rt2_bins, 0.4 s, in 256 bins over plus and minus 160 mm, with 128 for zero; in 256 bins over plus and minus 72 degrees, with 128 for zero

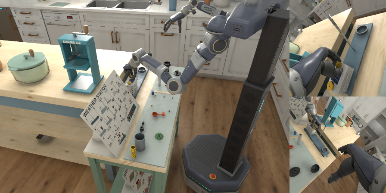R 584 -116 1118, 10 14 -98, 57 80 17, 96, tips 15 -12 123, 21 106 124, 4 106 125, -13 107 122, -28 104 102. L 589 317 917, 0 0 -100, -98 18 0, 17, tips 16 -31 124, 24 -62 125, 5 -63 125, -9 -40 58, -21 -40 53. Base. Camera -356 1167 1705, 56 -57 -61, -73 -69 -2

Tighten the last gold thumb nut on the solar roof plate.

0 128 128 128 128 128 128 0 128 128 128 128 128 128 128 128 128 128 128 128 128 128 128 128 128 129 128 128 61 251 127 127 128 128 128 128 128 128 128 127 126 126 128 127 127 128 128 128
